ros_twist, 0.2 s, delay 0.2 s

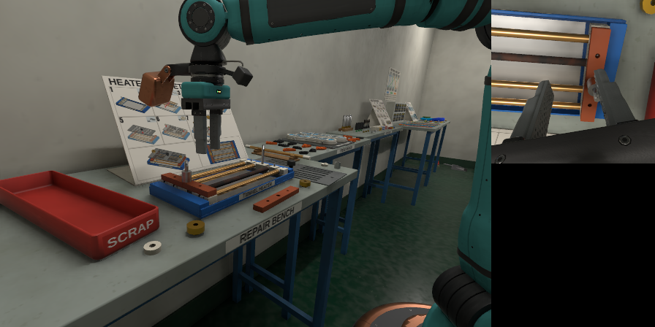R 350 542 124, -1 -1 -100, -71 71 0, 44. Camera -136 673 217, 89 -39 -25, -40 -92 3

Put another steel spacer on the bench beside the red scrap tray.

twist: {linear: {x: 0.002, y: 0.007, z: 0.000}, angular: {x: 0.00, y: 0.00, z: -0.04}}
gripper: {position: 0.044}
